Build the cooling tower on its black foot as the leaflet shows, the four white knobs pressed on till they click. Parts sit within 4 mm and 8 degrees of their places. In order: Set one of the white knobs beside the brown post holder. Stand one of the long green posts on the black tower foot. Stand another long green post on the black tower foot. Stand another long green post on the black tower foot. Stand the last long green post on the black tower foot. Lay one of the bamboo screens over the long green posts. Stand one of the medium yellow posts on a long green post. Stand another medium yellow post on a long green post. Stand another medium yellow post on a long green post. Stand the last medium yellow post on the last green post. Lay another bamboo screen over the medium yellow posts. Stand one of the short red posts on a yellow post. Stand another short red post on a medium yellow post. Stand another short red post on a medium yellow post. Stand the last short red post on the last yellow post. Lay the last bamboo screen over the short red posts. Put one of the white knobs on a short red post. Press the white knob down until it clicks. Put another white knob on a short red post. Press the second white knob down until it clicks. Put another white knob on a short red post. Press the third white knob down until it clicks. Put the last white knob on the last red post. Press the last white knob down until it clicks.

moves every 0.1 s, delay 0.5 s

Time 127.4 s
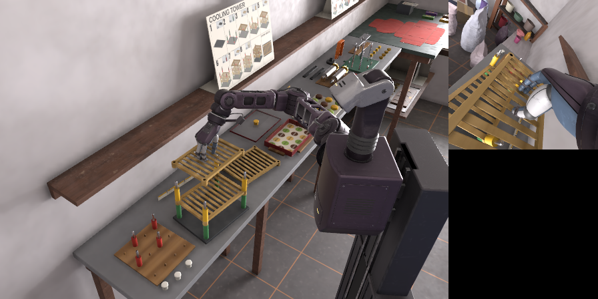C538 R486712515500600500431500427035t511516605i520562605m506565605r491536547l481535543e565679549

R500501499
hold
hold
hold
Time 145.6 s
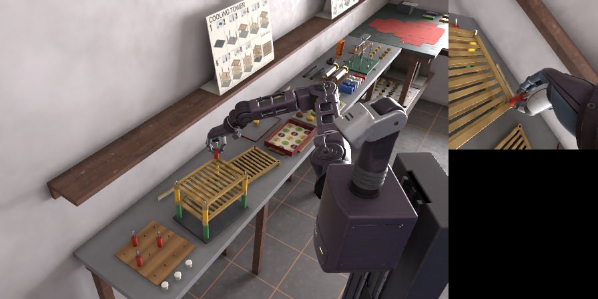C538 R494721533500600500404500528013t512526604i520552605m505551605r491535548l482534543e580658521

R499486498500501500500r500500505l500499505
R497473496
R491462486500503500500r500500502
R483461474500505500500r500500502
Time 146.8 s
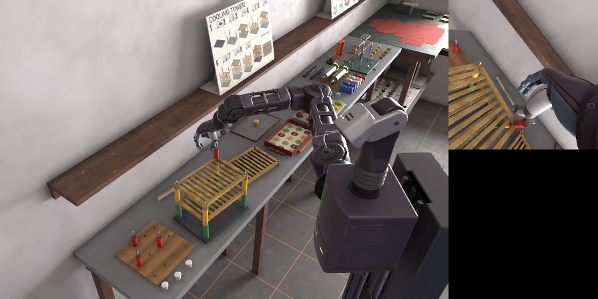C538 R483708518500600500407500536027t513519604i520559605m506560605r492534555l482532550e574659522

R467522451500507500500e447517478
R467522451501507500500e446512473
R468524452501507500500e449507470
R469527454500506501500e451501467
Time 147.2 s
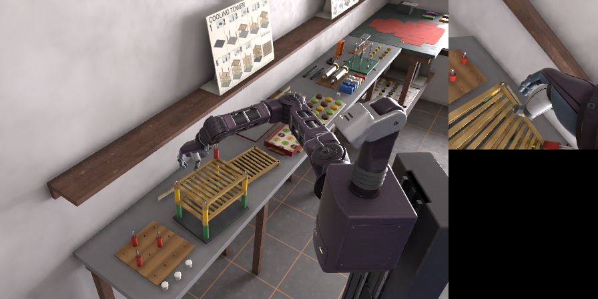C538 R470715500500600500410500544027t513519604i520559605m506560605r492534555l482532550e555668520

R472535459500506501500e456499466
R477541466500505501500e462502466
R485543477e473504473
R492540486500502500500
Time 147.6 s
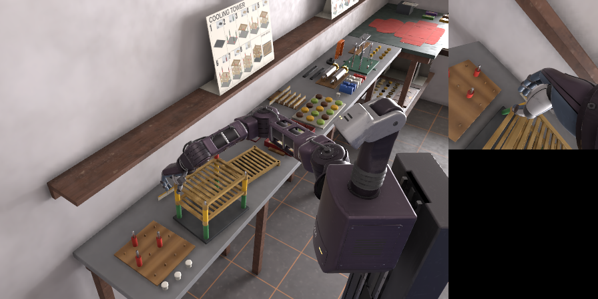C538 R457724482501600500415501552027t513519604i520559605m506560605r492534555l482532550e534675512

R498531494
R500521497
R501512499
R501506499
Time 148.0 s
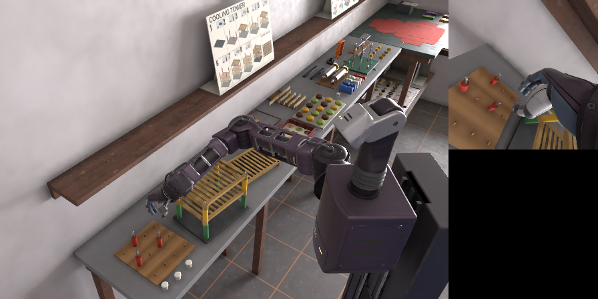C538 R447738467500600500419500559027t513519604i520559605m506560605r492534555l482532550e517676499

R501503499
hold
hold
hold
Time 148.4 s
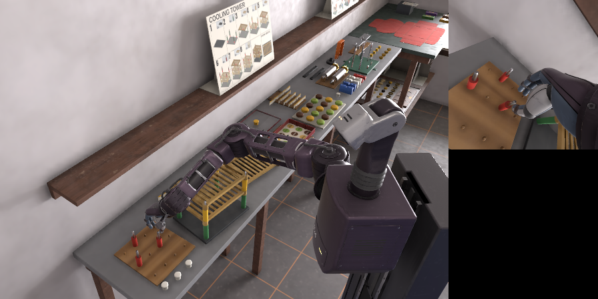C538 R445749465501600500420500560027t513519604i520559605m506560605r492534555l482532550e512680493

hold
hold
R502499500
hold
R502499500
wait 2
R501499499
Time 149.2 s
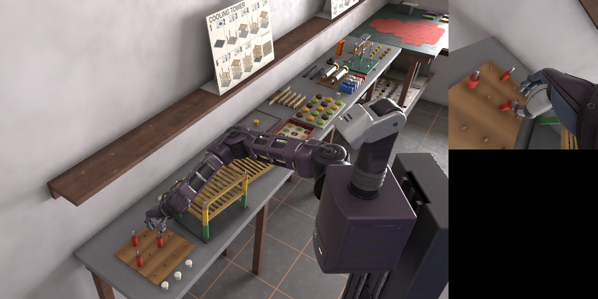C538 R445750465500600500420500559027t513519604i520559605m506560605r492534555l482532550e512681493

R501500499
R501509499
R501519499
R501526499
R501525499
R501522499
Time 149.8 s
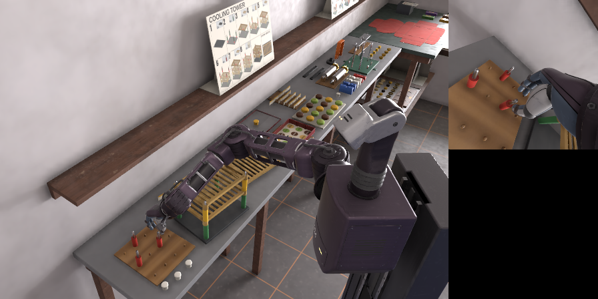C538 R446750465500600500420500559027t513519604i520559605m506560605r492534555l482532550e512681493

R501518499e498506494
R501511499e499503496
hold
hold
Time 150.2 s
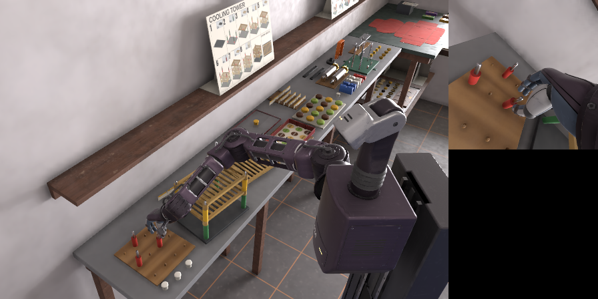C538 R446756465501600500420500559027t513519604i520559605m506560605r492534555l482532550e512684492

Rt500505500i500496500m500495500
hold
Ri500496500
Rt500504500i500496500m500495500
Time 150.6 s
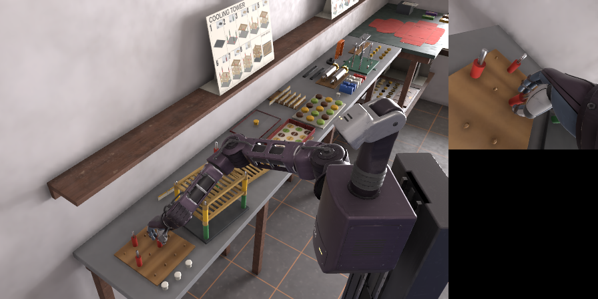C538 R446763465501600500420500559027t513519604i520559605m506560605r492534555l482532550e511687489

Rt500504500i500496500m500495500
Rt500504500i500496500m500495500
Rt500499500i500496500m499500500
R501500499i500495500m500501500
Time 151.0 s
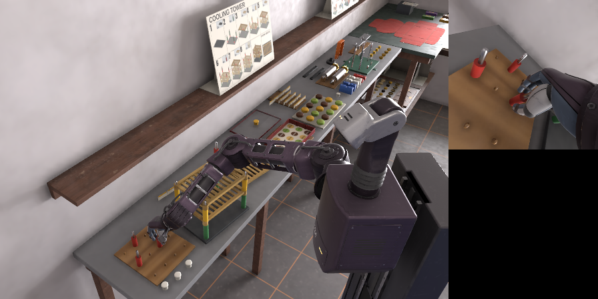C538 R446764465500600500420500559021t513523604i520556605m506556605r492534555l482532550e511688489

Rt500505499i499499500m500497499
Rt501512497i499499499m500495498r500500498l501501498
R501498499t501510498i499500499
R501493499i500498499r500500497
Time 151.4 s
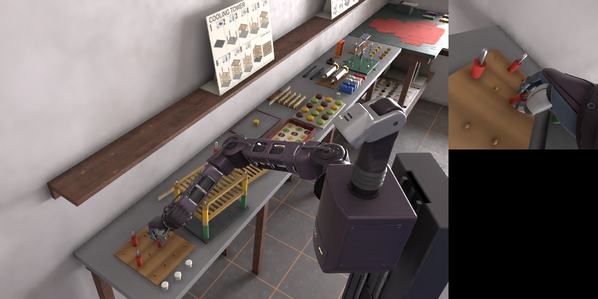C538 R446763465500600500420500559014t513526605i520552605m506552606r492534555l482532550e511688489

R500485500500499500500t501508498i499496499l501500498
R501473500500496500500r500500498
R502463500500492500500t500508498r500500498l500500498
R505450501500487501500
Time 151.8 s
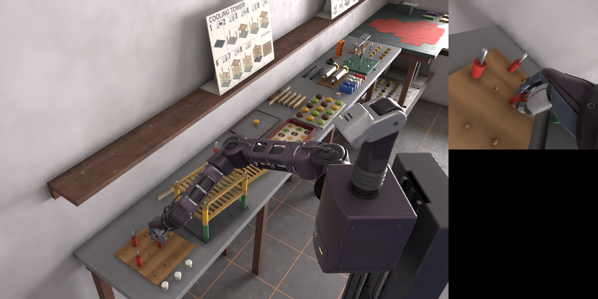C538 R446764465500600500420500559013t512525605i520551606m505551605r492534555l482532550e511688489

R509442504500484500500r500500498l500500498e517465528
R517439509500482500500t500509497m500495498r500500498
R525441514500481500500t500510497i500496498r500500498l500501498
R534448519500482500500t500511496i500495498m500494498r500501498
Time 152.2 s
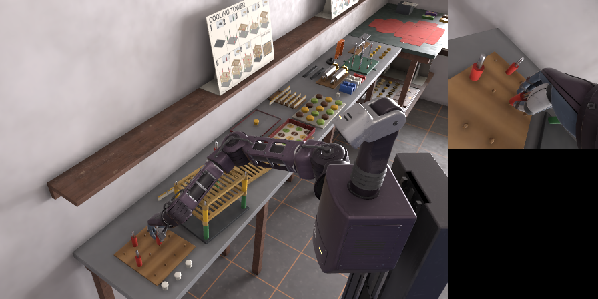C538 R446759465501600500419500558012t513527605i520552605m505551605r492534552l483533547e512685491

R541455523500483500500
R546464526500484499500l500501499
R550470528500486499500t501511497r500501499
R552477530500489499500
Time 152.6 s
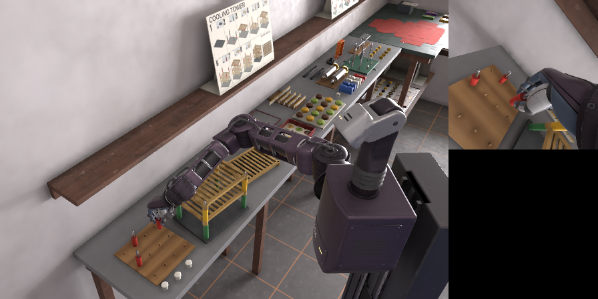C538 R448739467500600500409500542012t513527605i519552605m505551605r492534550l482533545e518674501

R554482531500492500500
R555486532500494500500
R556488532500496500500
R556491532500497499500e574506497
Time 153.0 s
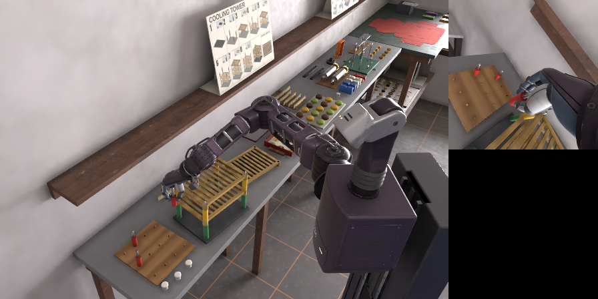C538 R463721475499600500402499520011t513527604i520551605m506551605r492534548l482534543e537666514

R556495533500497499500e575509491
R556499533
R554502533500498499500
R547505528500496499500
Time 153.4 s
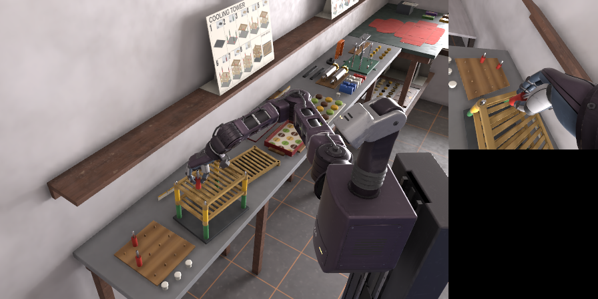C538 R482714487499600500400499508011t513527604i520551605m506551605r492535547l482535543e563665522

R538508522500494499500t501507498i499497499m499495498r499501499e542503480
R523509513500493500500e524503487
R510508506500494500500r500501500
R502506501500496499500m500495498
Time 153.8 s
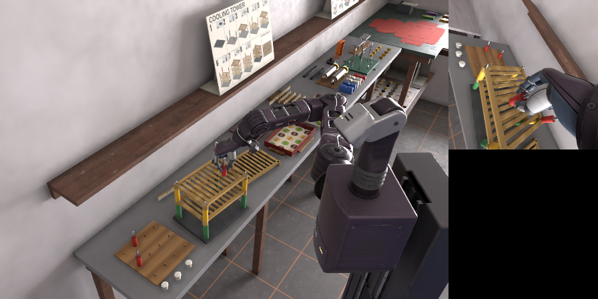C538 R504711500499600500400499504011t513527604i520551605m506551605r492535547l482535543e591668519

R499502500500498499500
hold
hold
hold
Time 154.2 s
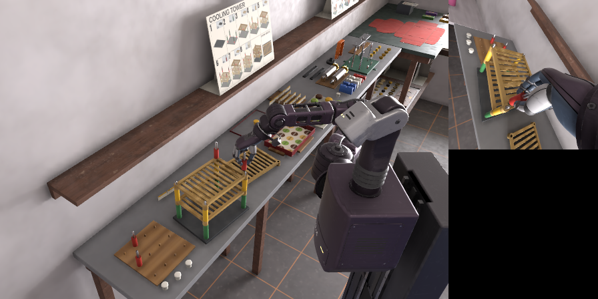C538 R519714509499600500400499498012t513527604i520552605m505551605r491536547l482535543e609668512

hold
R498501498
Rt499508498
hold
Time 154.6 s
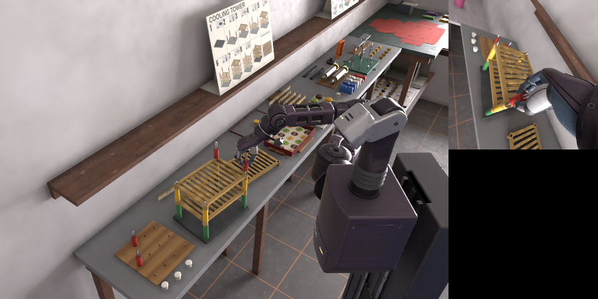C538 R520715509500600500400500494012t513527604i520552605m505551605r492536547l482535543e609668512

R498500499501499500500
hold
hold
R499501499
R499503500
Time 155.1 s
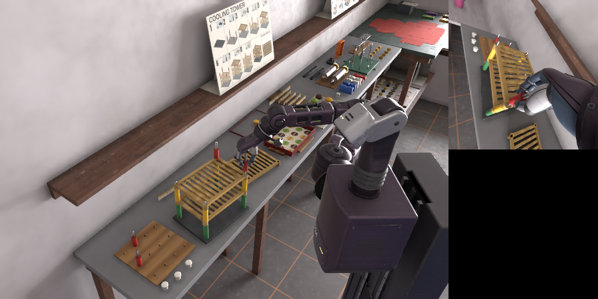C538 R520716509500600500400500494012t513527604i520552605m505551605r492536547l482535543e609668512

R499505500
R500506499
R500507499
R500507499
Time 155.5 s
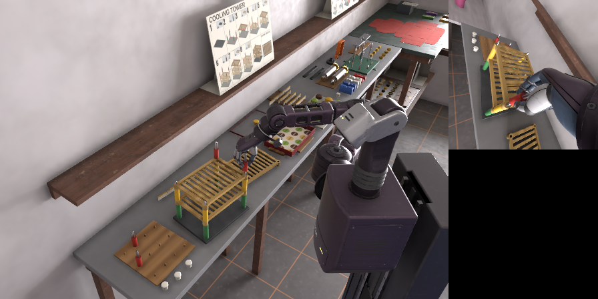C538 R519716509500600500400500493012t513527605i520552605m505551605r492536547l482535543e609668512

R499508499
R499508499
R499506499
hold
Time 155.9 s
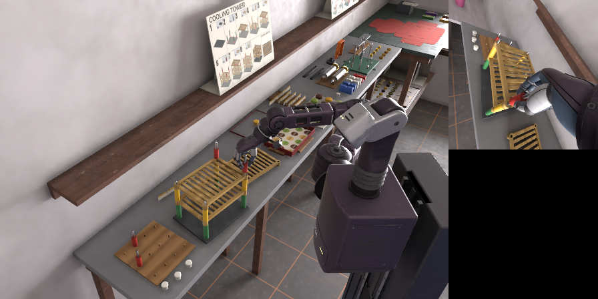C538 R519717510500600500400500493012t513527605i520552605m505551605r492536547l482535543e608668512

hold
Rt500506498i500498499m500496498
Rt500502500i500499500m500499500
Rt500499500i500501500m500501500
